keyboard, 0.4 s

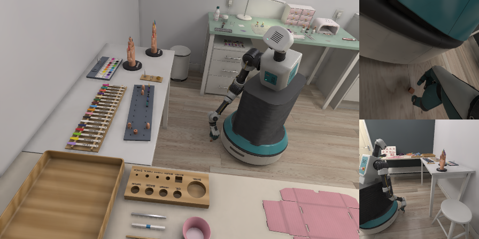R 424 1463 1422, -21 98 6, 65 19 -73, 17, tips 15 24 124, 15 70 125, 6 43 74, -10 40 66, -22 39 60. Base. Camera 1516, 6 66 75, 100 -8 0

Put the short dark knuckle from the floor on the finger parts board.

> a4 f27 s1 k1 l1 x7 thumb 0 2 0 index -1 -1 0 ring 0 0 -1 little 1 0 0
